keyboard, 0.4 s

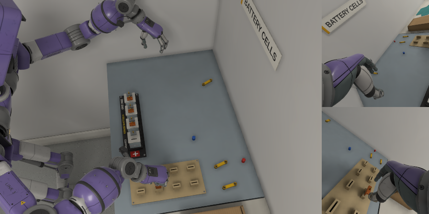R -54 1072 420, 0 100 0, 99 0 15, 23, tips 15 20 124, 15 74 126, 6 43 74, -10 40 66. L -65 888 945, 0 100 0, -96 0 29, 59, tips 15 -10 124, 24 -84 125, 7 -84 125, -10 -40 66. Base. Camera 1179, -3 82 58, 100 4 0

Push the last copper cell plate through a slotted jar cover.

R> f3 s1 x1
